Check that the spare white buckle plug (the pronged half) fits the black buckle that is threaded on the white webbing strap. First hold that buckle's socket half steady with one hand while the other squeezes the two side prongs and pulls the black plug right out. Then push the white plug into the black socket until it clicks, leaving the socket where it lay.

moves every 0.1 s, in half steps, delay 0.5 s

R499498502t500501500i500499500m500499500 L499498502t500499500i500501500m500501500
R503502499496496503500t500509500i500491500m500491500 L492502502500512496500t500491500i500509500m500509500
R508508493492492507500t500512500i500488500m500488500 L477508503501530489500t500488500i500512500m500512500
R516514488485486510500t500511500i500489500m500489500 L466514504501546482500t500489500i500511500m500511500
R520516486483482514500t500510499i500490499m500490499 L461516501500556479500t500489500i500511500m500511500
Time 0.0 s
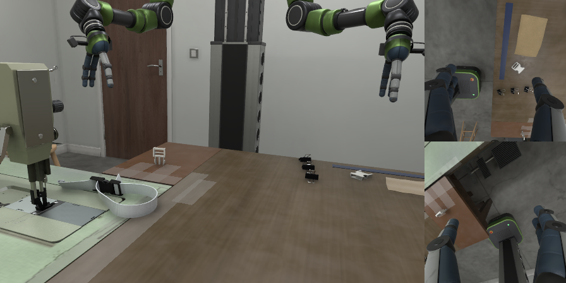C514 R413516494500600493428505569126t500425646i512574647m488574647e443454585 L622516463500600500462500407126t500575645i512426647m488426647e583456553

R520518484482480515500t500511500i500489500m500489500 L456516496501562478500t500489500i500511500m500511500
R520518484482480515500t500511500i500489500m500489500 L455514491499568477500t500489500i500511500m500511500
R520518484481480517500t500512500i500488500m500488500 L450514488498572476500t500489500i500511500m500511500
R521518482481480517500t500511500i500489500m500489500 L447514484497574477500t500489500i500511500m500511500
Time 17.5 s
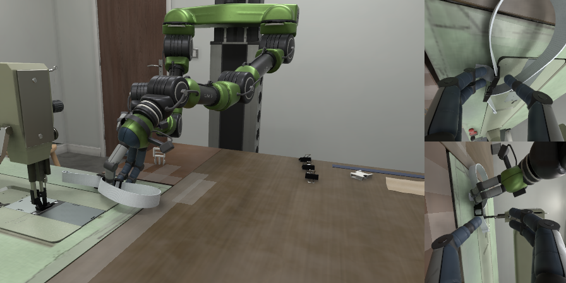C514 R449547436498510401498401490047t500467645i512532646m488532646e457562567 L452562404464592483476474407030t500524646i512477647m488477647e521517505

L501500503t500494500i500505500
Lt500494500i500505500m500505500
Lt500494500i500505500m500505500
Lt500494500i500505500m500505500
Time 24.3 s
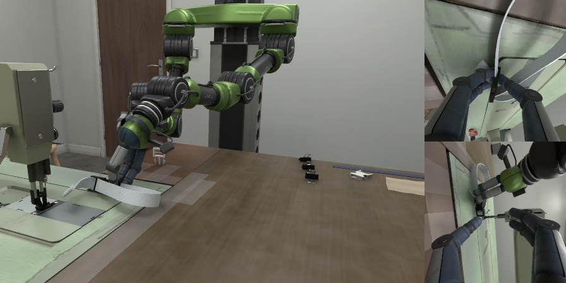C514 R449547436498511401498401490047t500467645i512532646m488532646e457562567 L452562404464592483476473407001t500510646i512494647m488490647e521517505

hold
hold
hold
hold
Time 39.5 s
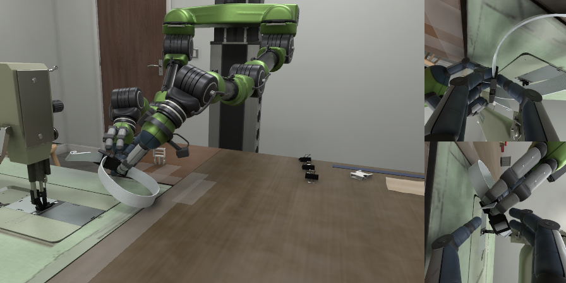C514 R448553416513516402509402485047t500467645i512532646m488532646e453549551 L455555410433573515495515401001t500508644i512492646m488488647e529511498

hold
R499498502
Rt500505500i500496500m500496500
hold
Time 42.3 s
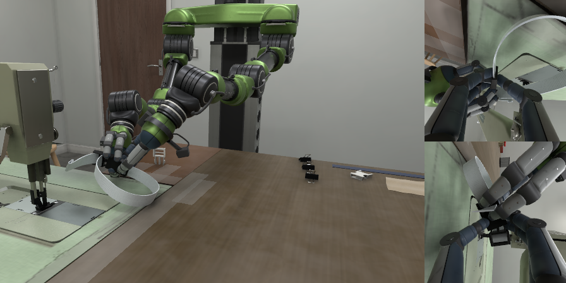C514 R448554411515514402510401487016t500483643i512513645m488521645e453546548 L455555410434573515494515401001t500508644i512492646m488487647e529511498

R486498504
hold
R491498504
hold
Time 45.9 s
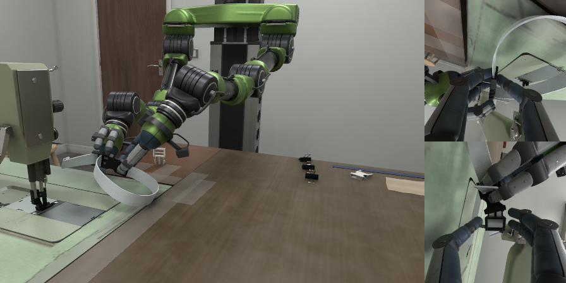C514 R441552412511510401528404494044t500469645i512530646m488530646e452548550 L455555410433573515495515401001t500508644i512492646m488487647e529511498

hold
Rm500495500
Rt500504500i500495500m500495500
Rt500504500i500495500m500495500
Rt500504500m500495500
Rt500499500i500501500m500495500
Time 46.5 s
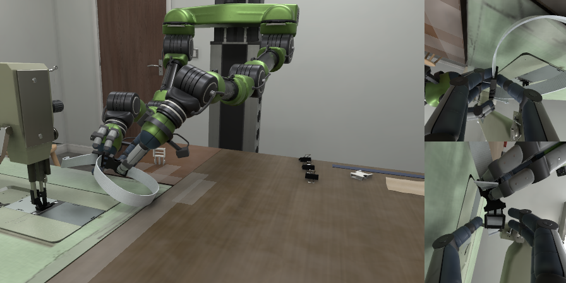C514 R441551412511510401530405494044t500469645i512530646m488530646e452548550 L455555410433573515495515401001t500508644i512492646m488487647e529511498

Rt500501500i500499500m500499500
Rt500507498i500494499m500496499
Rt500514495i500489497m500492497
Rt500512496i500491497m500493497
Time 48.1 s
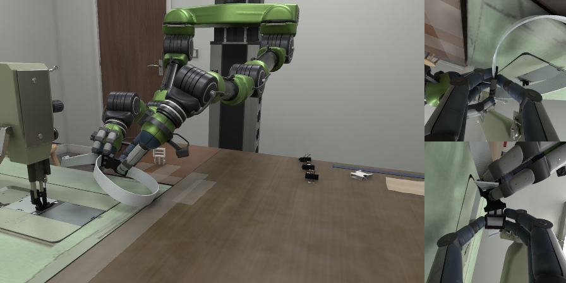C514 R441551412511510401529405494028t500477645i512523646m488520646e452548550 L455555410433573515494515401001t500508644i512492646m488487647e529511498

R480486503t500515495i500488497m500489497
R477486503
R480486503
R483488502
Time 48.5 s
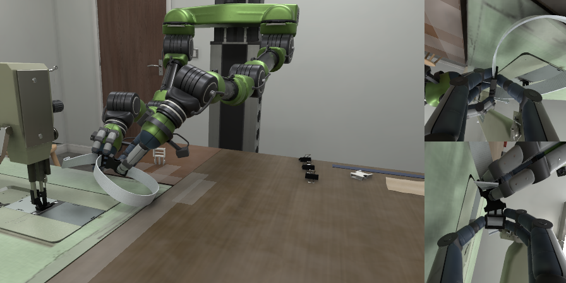C514 R441551412511510401530405494028t500477645i512523646m488520646e452548550 L455555410433573515494515401001t500508644i512492646m488487647e529511498

R487490502
hold
hold
hold
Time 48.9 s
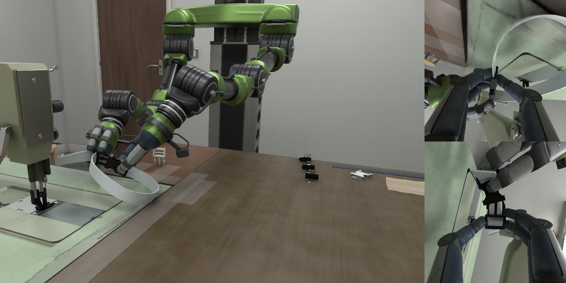C514 R438550412511510401529405494027t500477645i512523647m488521646e450547550 L455555410433573515494515401001t500508644i512492646m488487647e529511498

hold
hold
R494508494509510505500
R486516488519520511500
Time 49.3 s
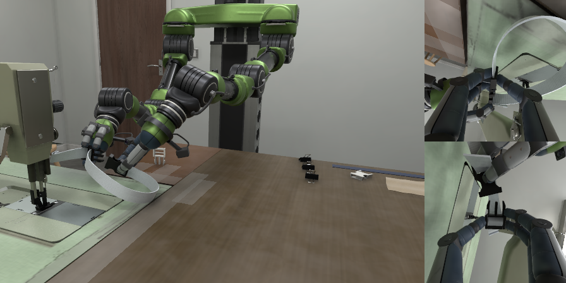C514 R435548412511510401529405494027t500477645i512523647m488521646e449547549 L455555410433573515495515401001t500508644i512492646m488487647e529511498

R482522483526526515500
R480522482529528514500
R480522482529528514500
R480522482528528516500
R482522483526528515500
R486524485524526514500
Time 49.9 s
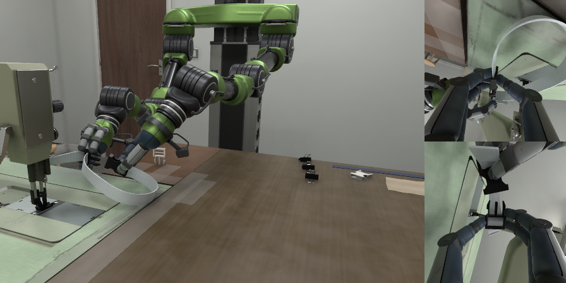C514 R434550411506514401531406488027t500477645i512523647m488521646e450545547 L455555410433573515495515401001t500508644i512492646m488487647e529511498

R492524491522522510500
R498524499518518508500
R500514504512512507500
Rt500510497i500491497m500491497
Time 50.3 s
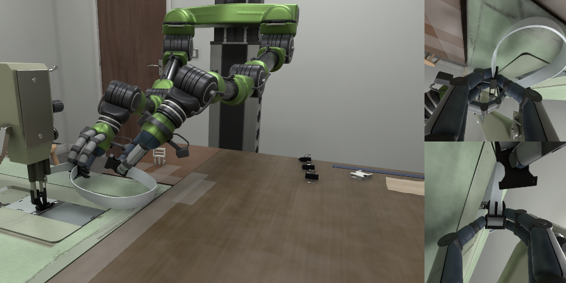C514 R430556407486533407536414464027t500477645i512523647m488521646e453535540 L455555409433573515495515401001t500508644i512492646m488487647e529511498

Rt500503499i500497499m500497499
Rt500499500i500501500m500501500
Rt500498500i500502500m500502500
Rt500497500i500503500m500503500
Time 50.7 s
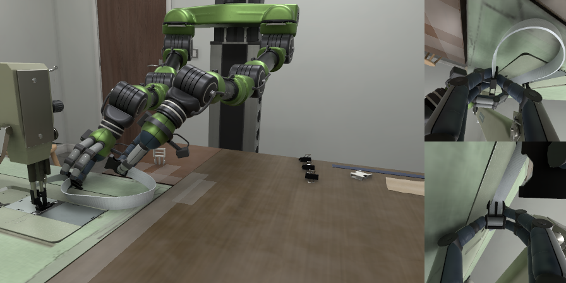C514 R428561405471543414536422449027t500477645i512523647m488521646e455520531 L455555409433573515495515401001t500508644i512492646m488487647e529511498

Rt500497500i500504500m500504500
Rt500497500i500503500
hold
Rt500497500
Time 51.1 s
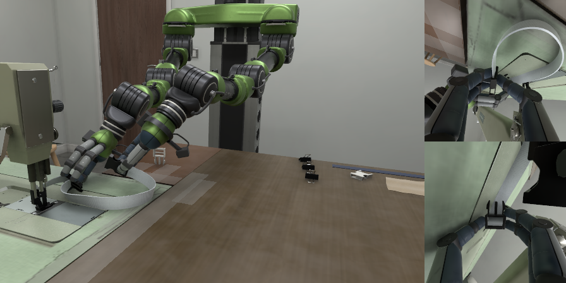C514 R428561405469544415536423447029t500476645i512524647m488522647e456516530 L455555409433573515495515401001t500508644i512492646m488487647e529511498

hold
hold
hold
hold
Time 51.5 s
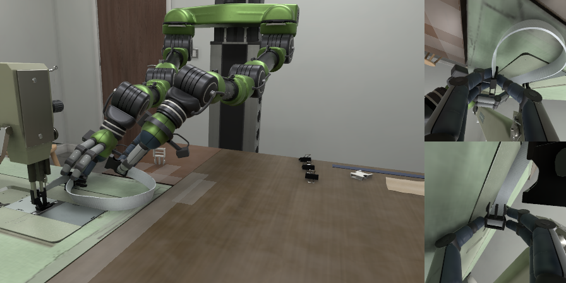C514 R428561405469544415536423447036t500474645i512527647m488525647e456516530 L455555409433573515495515401001t500508644i512492646m488487647e529511498

Rt500497501
hold
hold
hold
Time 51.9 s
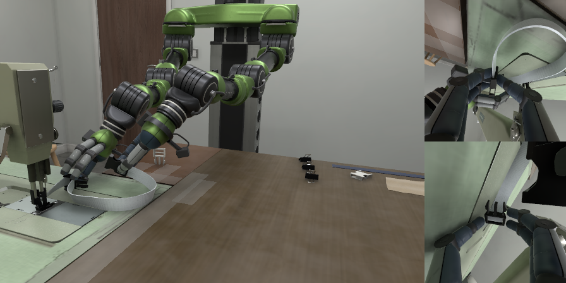C514 R428561405469544415536423447037t500473644i512528647m488526647e456516530 L455555409433573515495515401001t500508644i512492646m488487647e529511498

Rt500496501
hold
hold
R504490518t500495500i500501500m500503500
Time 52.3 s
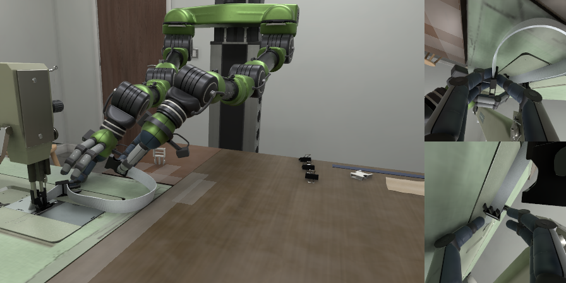C514 R428561405469544415536423447037t500473645i512528647m488526647e456516530 L455555410433573515495515401001t500508644i512492646m488487647e529511498

R508480530t500494501
R512472539
R511468538498496499500t500499500
R505468532494482490500t500502500
R496468528491464483500t500505500i500495500m500495500
R497460530486446483500t500510500
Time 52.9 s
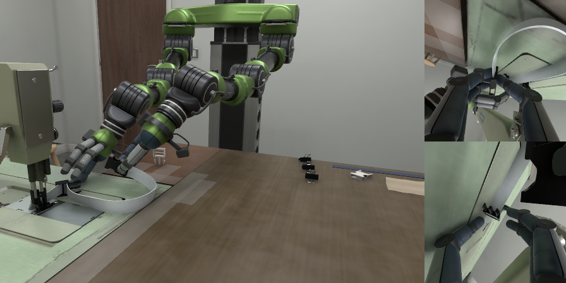C514 R428560405469544415536423447039t500471645i512528647m488527647e456517530 L455555409433573515495515401001t500508644i512492646m488487647e529511498

R506450538482434487500t500505500i500495500m500495500
R522442551479426497500t500506500i500495500m500495500
R535438564476420505500t500502499i500497499m500497499
R547442575473416515500t500508498i500494499m500494499
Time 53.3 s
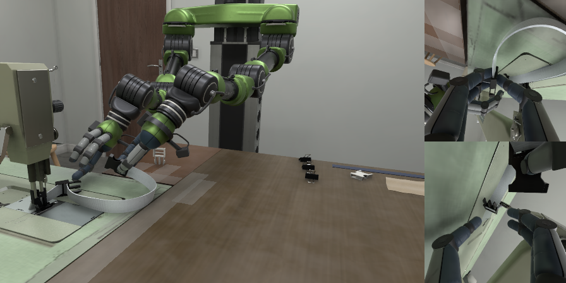C514 R430556411471544415537423448044t500467646i512529647m488529647e457530536 L455555409433573515494515401001t500508644i512492646m488487647e529511498

R553448581471412523500t500503499i500498499m500498499
R557458587470412533500t500506498i500495499m500495499
R558468588468414540500t500498501i500501501m500501501
R557482587467416543500
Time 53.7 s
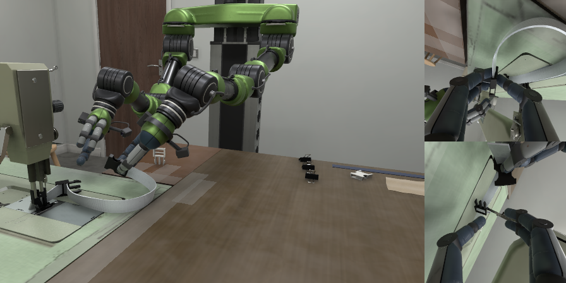C514 R431548417509536407544415471031t500475646i512524647m488524647e449541545 L455555409433573515495515401001t500508644i512492646m488487647e529511498

R554494583467418546500
R546510577465420549500
R540518568466424552500i500501500
R532528557466430552500
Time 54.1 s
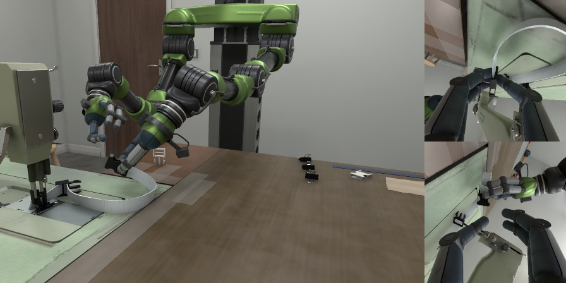C514 R440539429547527416558419506022t500480644i512520646m488520646e444549553 L455555410433573515495515401001t500508644i512492646m488487647e529511498

R525534546467434550500
R519540536468438549500
R513540526467442546500
R510540515470450541500
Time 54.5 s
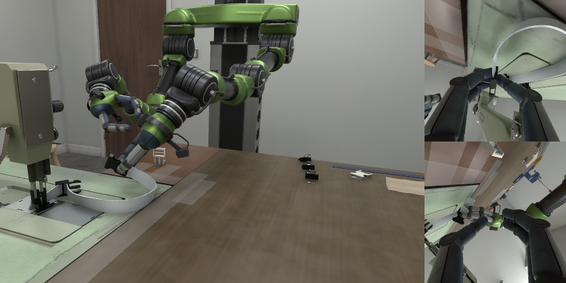C514 R450537445576530442562441552025t500479645i512520647m488520647e442553558 L455555410433573515494515401001t500508644i512492646m488487647e529511498

R507536508473458535500
R504524505485472523500
R503510504491486511500
R501502503498496503500
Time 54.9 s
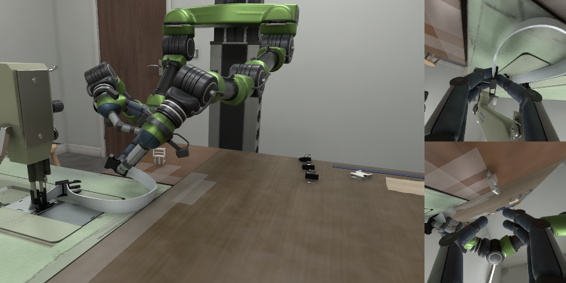C514 R456543456583548472543477587025t500478645i512521647m488521647e442554559 L455555410433573515495515401001t500508644i512492646m488487647e529511498

hold
hold
R512512500t500502500i500497500m500497500
R523524497t500503499i500496499m500496499
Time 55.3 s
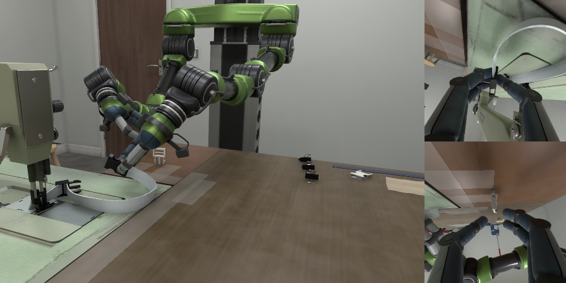C514 R457550458576563485520499598025t500478645i512521647m488521647e442553558 L455555410433573515495515401001t500508644i512492646m488487647e529511498

R530534496t500502500i500497500m500498500
R530534496499500502500t500504499i500496499m500496499
R525530496t500500501i500500501m500500501
R523524497i500501500m500501500
R514514499i500501500m500501500
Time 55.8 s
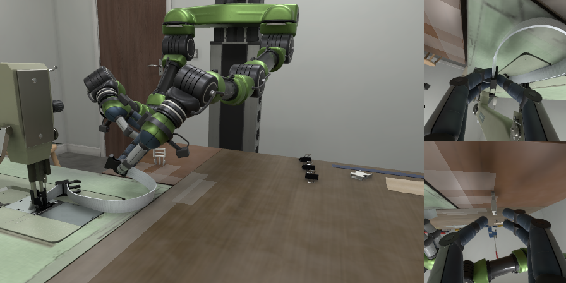C514 R457551458576564486518500598025t500478645i512521647m488521647e442553558 L455555410433573515495515401001t500508644i512492646m488487647e529511498

hold
hold
hold
Rt500505500i500496500m500496500
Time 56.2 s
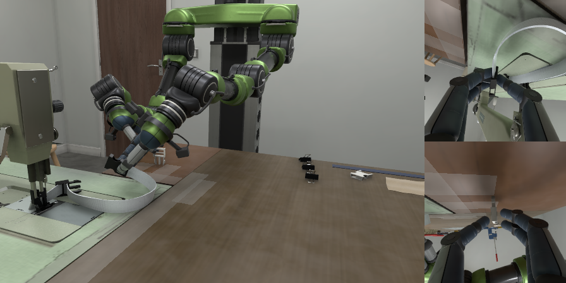C514 R463557457575564486518501598018t500482645i512517646m488517646e445555559 L455555410433573515495515401001t500508644i512492646m488487647e529511498

Rt500506500m500495500
Rt500506500i500495500
Rt500506500i500495500m500495500
Rt500506500i500495500m500495500
Rt500506500i500495500m500495500
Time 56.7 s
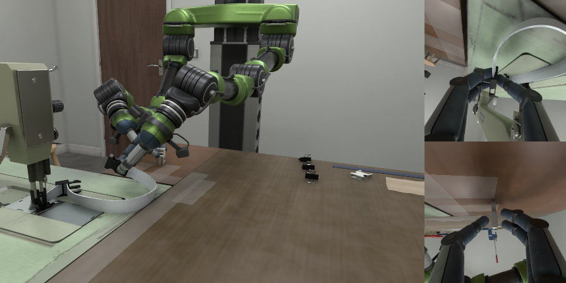C514 R465559457575564485518501598020t500480646i512518646m488518646e446556560 L455555410433573515495515401001t500508644i512492646m488487647e529511498

Rt500506500i500495500m500495500
Rt500501500i500499500m500495500
Rt500505497i500496498m500497498
Rt500513493i500490495m500491495
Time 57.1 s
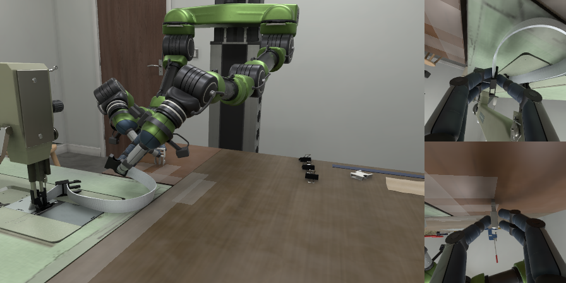C514 R465559457575564485518501598010t500486646i512514646m488513646e446556560 L455555410433573515495515401001t500508644i512492646m488487647e529511498

Rt500521488i500484492m500487493
Rt500521488i500483492m500485493
Rt500520489
Rm500485493
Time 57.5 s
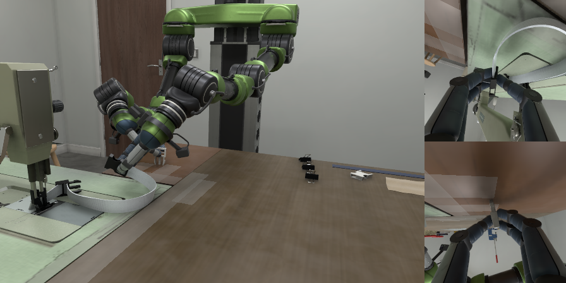C514 R464559457575564485518501598002t500491647i512510647m488509647e446556560 L455555410433573515495515401001t500508644i512492646m488487647e529511498

Rt500519490
hold
hold
hold
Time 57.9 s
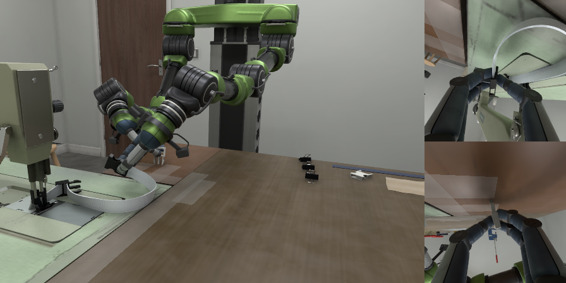C514 R465559457575564485518501598000t500493645i512510646m488508646e446556560 L455555410433573515495515401001t500508644i512492646m488487647e529511498

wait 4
R501486503 L502498505492500498500
R501474503 L502498505484500496500
R501464503 L501500507478500494500
R498466499503502499500 L500498504478500494500
R482478487516512493500 L499500506478502494500
R463492472529526484500 L498498503479502493500
R448502462542540478500 L500500504479502493500
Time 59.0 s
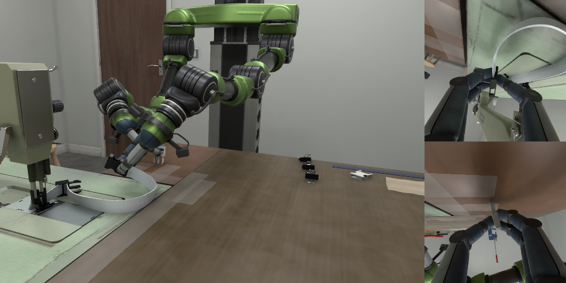C514 R465558457575564485518501598000t500493644i512510646m488508646e446556560 L455555410434574513495513401001t500508644i512492646m488487647e529512499

R442502456547548474500 L499500502478500494500
R441500453552554469500t500518491i500482492 L500500504478500494500
R442496449553560463500 L500498504476502493500
R442494444553566459500 L500500504476502493500
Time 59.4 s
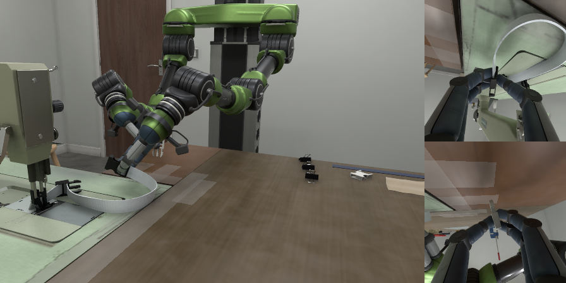C514 R463553455576563486522495597000t500493644i512510646m488508646e445554557 L455555410437578503494499400001t500508644i512492646m488487647e528522503

R443492443552568456500 L500500504478502494500
R447490440553572454500 L501500503478500494500
R451490440553574452500 L501500503478502494500
R455492440551574451500 L499500502476502493500
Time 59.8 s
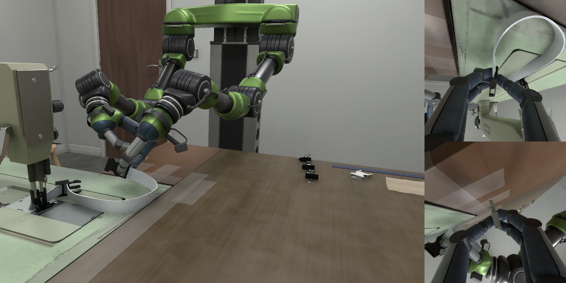C514 R453554447582554480545462581000t500493645i512510646m488508646e441547551 L455555410440580493494486401001t500508644i512492646m488487647e528529507

R459494442550574448500 L500502504479502493500
R463496447548574447500 L500500504479500493500
R467498452547572449500 L501500503478500494500
R474502460545570449500 L498500503476500493500
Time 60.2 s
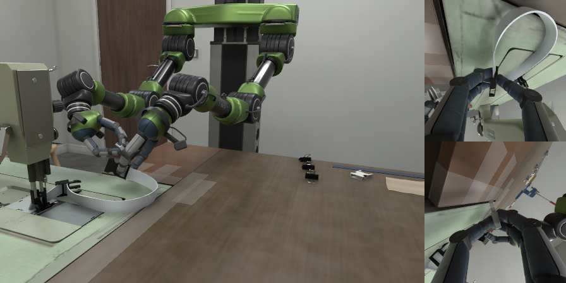C514 R443552436583541461555427540000t500493645i512510646m488508646e436537545 L455556410443580482492473404001t500508644i512492646m488487647e528534511

R478506465544566451500 L498500503476502493500
R486510472543562453500 L500502504476502493500
R490510476542556455500 L501502503478502494500
R497514485537550459500 L501502503478500494500
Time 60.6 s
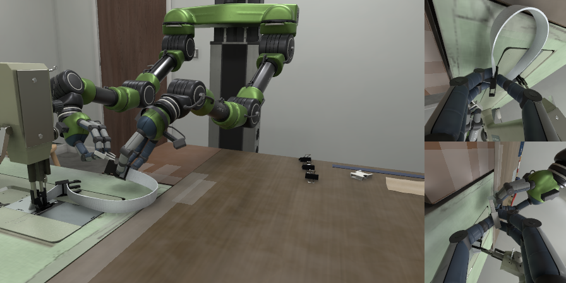C514 R436551426573532440539408498000t500493645i512510646m488508646e433528540 L454556410446580473490462408001t500508644i512492646m488487647e528539514

R501514489533542466500 L501500503478500494500
R509516496523528476500 L501502503476500493500
R513512498 L501502503476502493500
R516514500 L499500502476502493500
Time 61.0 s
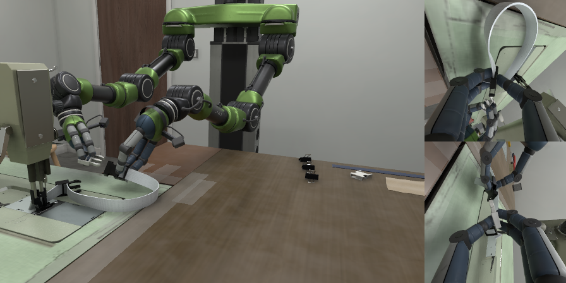C514 R431553418551532421497408460000t500493645i512510646m488508646e432522537 L454556410450577461487449415001t500508644i512492646m488487647e528543518

R515514502 L501500503481502494500
R512508502 L501500503486500497500
Rt500518491i500482491m500484492
hold
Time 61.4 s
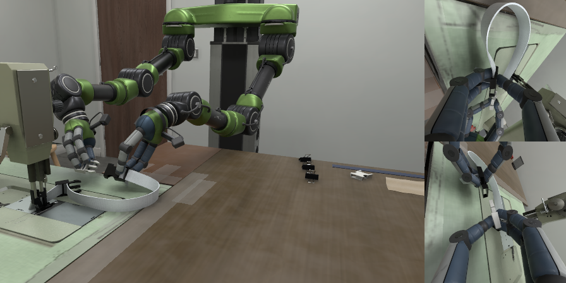C514 R431556415539539417469420448000t500493645i512510646m488508646e432517535 L454557409452573451484438423001t500508644i512492646m488487647e528547522

hold
hold
hold
R503498506 L501498498
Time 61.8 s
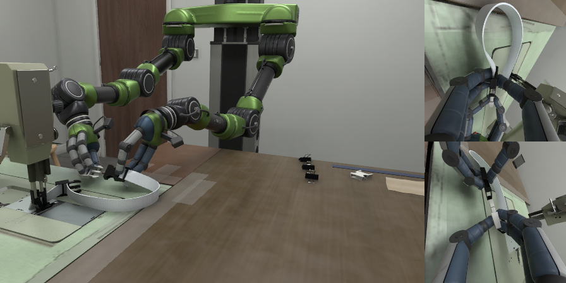C514 R433559415539539417468421448000t500493645i512510646m488508646e433517534 L454557409454569443482430431001t500508644i512492646m488487647e529549524

hold
R503498506
hold
L502498501
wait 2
R508496502
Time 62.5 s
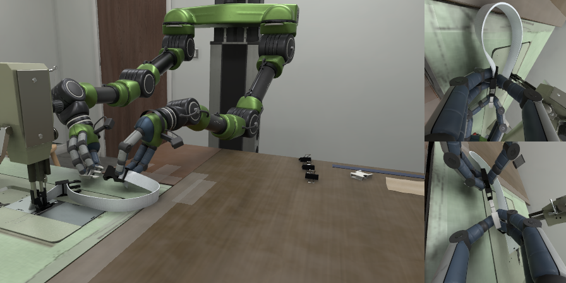C514 R433559415539539416468421448000t500493645i512509646m488508646e434518535 L454557409454568443482430431001t500508644i512492646m488487647e529549524

R513496501498500499500
R519496499
R519496499
R519496499
R516496500
hold
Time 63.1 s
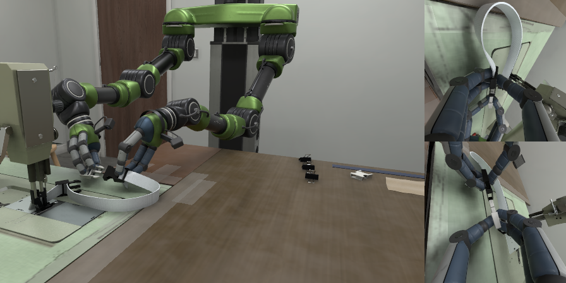C514 R434559415539539416468421448000t500493645i512509646m488508646e434518535 L454557409454568443482430431001t500508644i512492646m488487647e529549524

hold
hold
R512498502t500517492i500481490
R520498502
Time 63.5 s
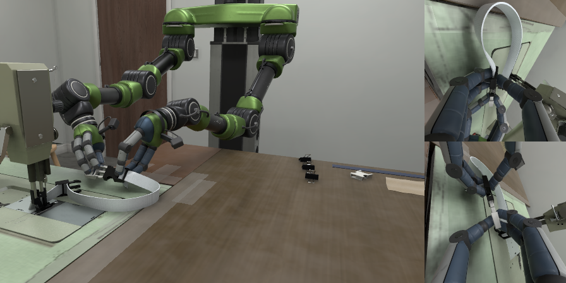C514 R437558414539538416468420449000t500493645i512509646m488508646e435519534 L454557409454568443482430431001t500508644i512492646m488487647e529549524

R526498499
R526498499
R527498497
R529498498
hold
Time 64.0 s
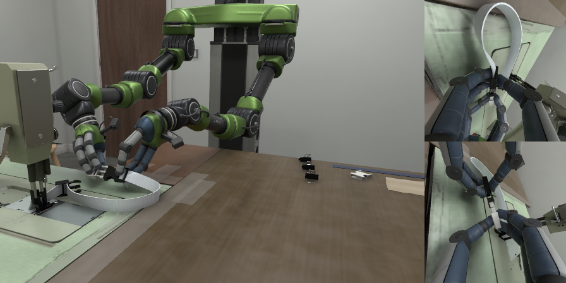C514 R438558414539538416468420449000t500493645i512509646m488508646e436519534 L454557409455568443482430431001t500507644i512492646m488487647e529549524

R512498502
hold
hold
R502498505
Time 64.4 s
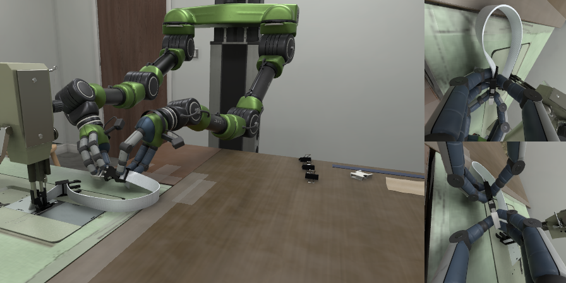C514 R441558413539538416468420449000t500492645i512509646m488508646e438520534 L454557409455568443482430431001t500507644i512492646m488487647e529549524

R494498506
R486498508
R483498509
R486498508t500515493i500484492m500487494
Rt500517491i500483491m500486493
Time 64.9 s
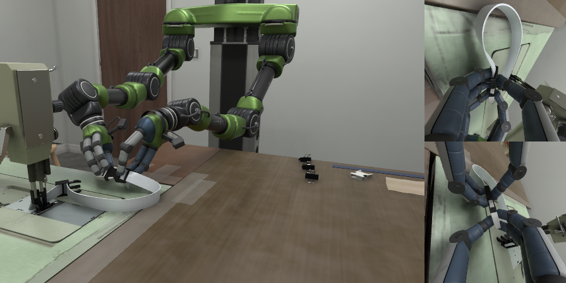C514 R443558413539538416468420449000t500492645i512509646m488508646e438520534 L455557409455568443482430431001t500507644i512492646m488487647e529549524

Rt500518491i500482491m500485493
hold
hold
R498500503t500509496i500491496m500492497
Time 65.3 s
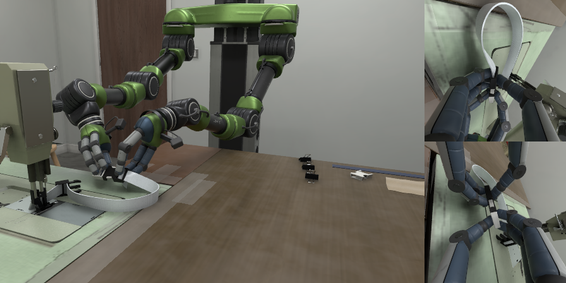C514 R441558413539538416468420449000t500492645i512509646m488507646e437520534 L454557409454568443482430431001t500507644i512492646m488487647e529549524

R501500503t500500499i500499500m500500499
R505498503t500498500i500501500m500502500
R507498504t500498500i500503500m500503500
Rt500497500i500504500m500504500
Rt500491500i500508500m500508500
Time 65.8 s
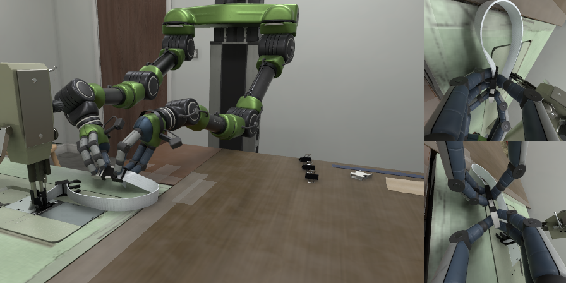C514 R440558413540538416468420449000t500492645i512509646m488507646e437520534 L453557409454568443482430431001t500507644i512492646m488487647e529549524

Rt500490500i500509500m500509500
Ri500506500
hold
hold
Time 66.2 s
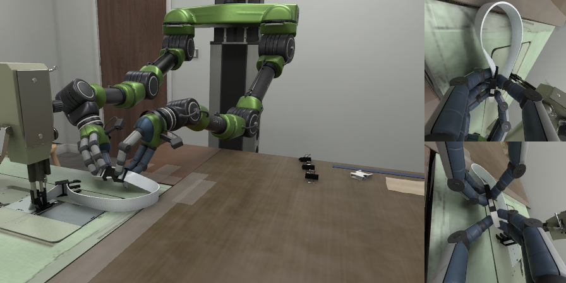C514 R441558413539538416468420449004t500489646i512511646m488510646e438520534 L454557409454568443482430431001t500507644i512492646m488487647e529549524

R497492514 L500500500
R492488523 L499502497504500497500
R487484532 L499504493515502494500
R486482533 L498506492527502492500
